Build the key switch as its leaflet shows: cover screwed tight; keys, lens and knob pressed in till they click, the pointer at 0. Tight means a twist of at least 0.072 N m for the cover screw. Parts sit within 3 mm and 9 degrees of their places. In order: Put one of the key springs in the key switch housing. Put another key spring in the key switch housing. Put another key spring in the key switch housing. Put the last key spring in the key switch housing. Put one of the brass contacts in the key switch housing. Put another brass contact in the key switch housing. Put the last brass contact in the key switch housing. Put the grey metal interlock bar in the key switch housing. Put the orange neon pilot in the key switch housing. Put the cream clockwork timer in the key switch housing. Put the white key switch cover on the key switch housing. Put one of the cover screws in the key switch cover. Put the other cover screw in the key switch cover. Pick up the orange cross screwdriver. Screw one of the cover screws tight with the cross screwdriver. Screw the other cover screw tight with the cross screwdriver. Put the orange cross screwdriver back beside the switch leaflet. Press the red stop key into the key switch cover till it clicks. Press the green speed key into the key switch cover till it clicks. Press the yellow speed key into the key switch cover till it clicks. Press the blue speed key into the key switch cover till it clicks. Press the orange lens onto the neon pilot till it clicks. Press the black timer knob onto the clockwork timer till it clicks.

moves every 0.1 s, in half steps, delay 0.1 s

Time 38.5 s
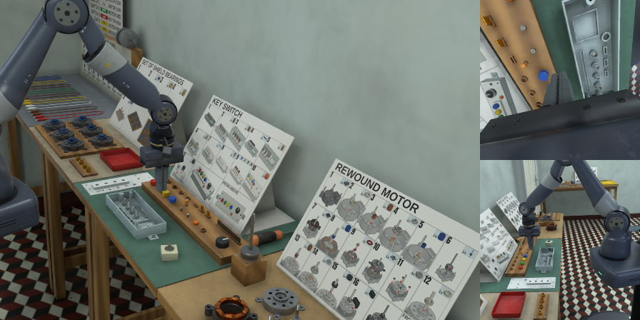C522 R455668591501600500416501445002e400546573

R402502486
R417510490
R443526494
R471542496
R487548498
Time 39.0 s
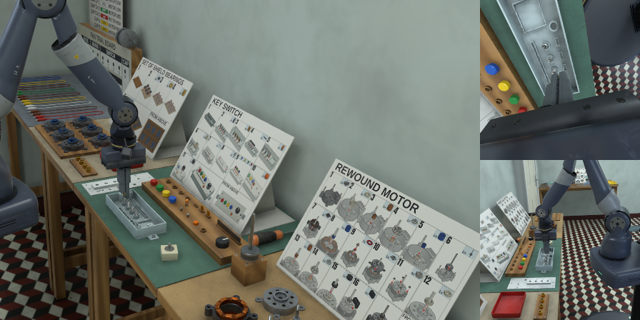C522 R431671588501600500416501445002e390540572

R496538499
R498524499
hold
hold
hold
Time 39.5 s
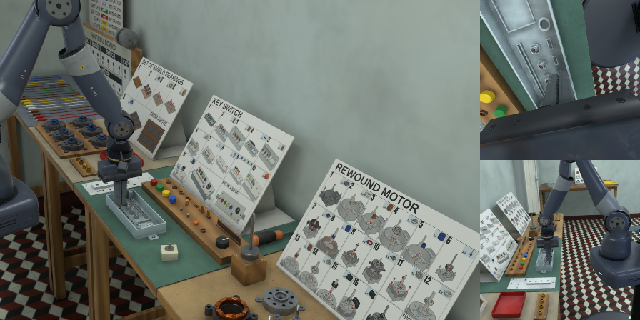C522 R430679588501600500416500445002e396544575

R500502500
R500504500
R500506500
R500510500
R500510500
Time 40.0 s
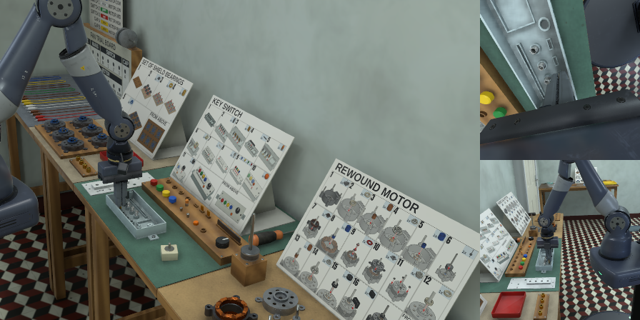C522 R430681588501600500416500445002e397545575

R501510498
R501508498
hold
hold
hold
R498498499500500500510
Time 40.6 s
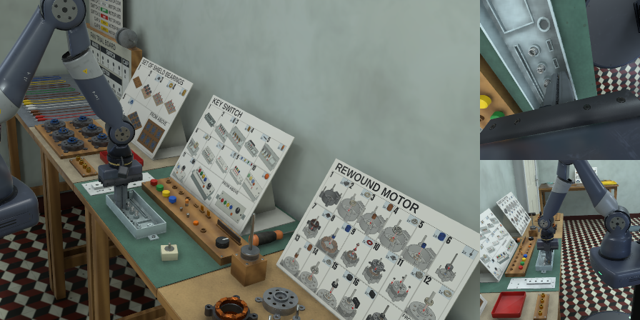C522 R430683588500600500416500445002e399546576

R498498499500500500506
hold
R498500499
R500494500
R500482500
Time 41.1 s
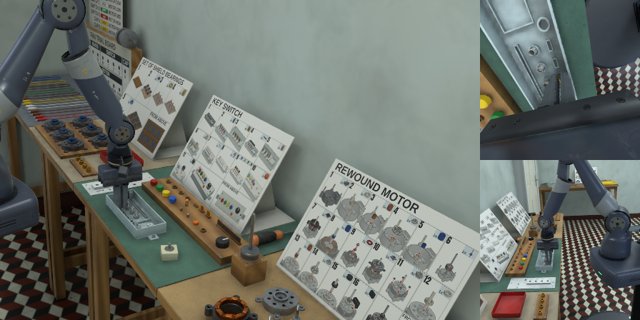C522 R430683588500600500416500445006e399546576

R503462500
R508444499
R528446498500500500511
R557466499
R584486499
